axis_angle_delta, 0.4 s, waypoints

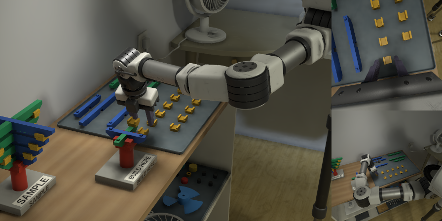R 719 -34 56, -14 -34 -93, -92 38 0, 40. Base. Camera 647 1374 814, 0 -89 -46, -100 -1 1

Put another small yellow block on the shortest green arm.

position: 0.0 0.0 -3.4; rotation: 0.26 0.97 0.01 0.4
